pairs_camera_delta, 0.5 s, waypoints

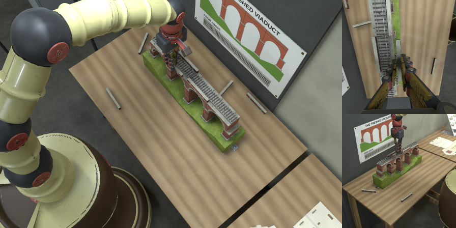R 5 -187 1191, 2 38 92, -79 58 -22, 9. Base. Camera 1298, -3 -38 -93

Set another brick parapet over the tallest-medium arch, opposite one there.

position x=+18 y=-2 z=+17 rotation rx=+0.2 ry=+0.3 rz=-0.2 grip=-9 | base forward=+0 left=+0 turn_left=+0.1
